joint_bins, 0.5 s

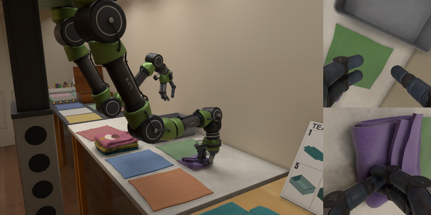R joints -10 18 76 -10 -95 -80, 568 -81 28, 0 50 -87, 0 87 50, 0, tips 0 2 141, 12 0 144, -12 0 144. L joints 5 18 117 -9 -86 -167, 606 286 277, 17 0 -99, 92 35 16, 36, tips 0 27 146, 12 -26 147, -12 -26 147. Torso joints 678. Base. Camera -153 -1022 538, 47 86 -21, 88 -48 -3

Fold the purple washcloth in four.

127 129 127 126 128 129 0 128 127 129 128 128 128 128 128 128 128 128 128 128 128 128 73 128 128 128 128 128 128 128 128 128 128 128 128 128
